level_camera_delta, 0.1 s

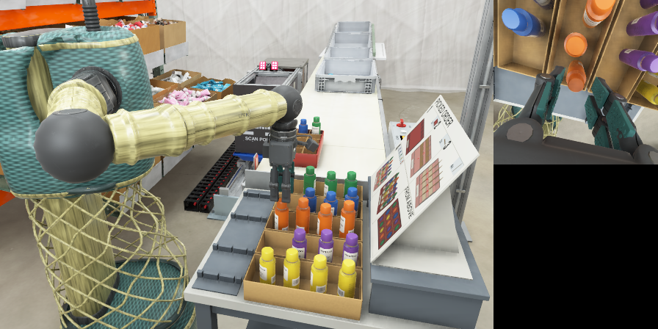R 81 476 889, 0 100 0, -26 0 -96, 42. Base. Camera 631, -1 41 91, 100 2 0

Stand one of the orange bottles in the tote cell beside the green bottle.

R499520500500500500500 B500500500
